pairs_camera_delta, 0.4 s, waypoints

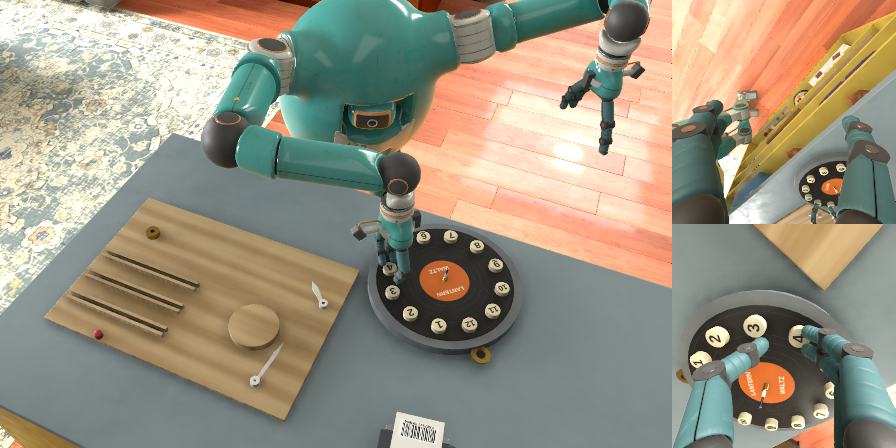R 111 84 1158, 3 71 70, -30 -66 69, 36, tips 0 -26 145, 12 27 149, -12 27 149. L 519 -208 1245, 1 66 75, 22 74 -64, 126, tips 0 75 145, 12 -74 147, -12 -74 146. Base. Camera 986, 0 -66 -75

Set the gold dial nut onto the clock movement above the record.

R: position x=-40 y=-25 z=-11 rotation rx=+0.0 ry=-6.7 rz=-7.8 grip=-2 thumb thumb_x=+0 thumb_y=+0 thumb_z=-1 index index_x=+0 index_y=-3 index_z=-2 middle middle_x=+0 middle_y=-3 middle_z=-2 | L: position x=+0 y=-1 z=+0 rotation rx=-0.1 ry=+0.0 rz=+0.0 index index_x=+0 index_y=+1 index_z=+0 middle middle_x=+0 middle_y=+0 middle_z=+0 | base forward=+0 left=+0 turn_left=+0.0
